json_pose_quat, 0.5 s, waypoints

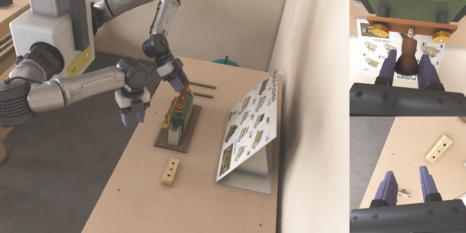R 420 -320 247, 0 0 -100, 76 65 0, 40. L 513 -24 208, 64 -10 -76, 16 99 1, 38. Base. Camera 716 -1164 989, -15 76 -63, 97 24 6
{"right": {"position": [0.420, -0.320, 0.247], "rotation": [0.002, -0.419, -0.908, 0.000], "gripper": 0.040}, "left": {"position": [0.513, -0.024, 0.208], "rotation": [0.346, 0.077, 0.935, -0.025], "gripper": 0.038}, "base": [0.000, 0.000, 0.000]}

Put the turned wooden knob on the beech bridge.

{"right": {"rotation": [0.002, -0.418, -0.908, 0.000]}, "left": {"position": [0.514, -0.025, 0.203], "rotation": [0.352, 0.082, 0.932, -0.028], "gripper": 0.000}}
